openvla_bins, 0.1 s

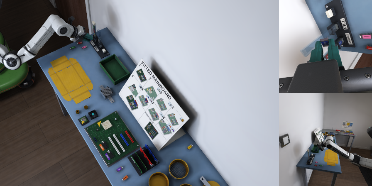R -303 -330 1847, 57 13 81, -76 46 46, 15. Base. Camera 2425, 6 -48 -88

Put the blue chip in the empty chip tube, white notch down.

130 125 126 120 127 116 26 128 128 128
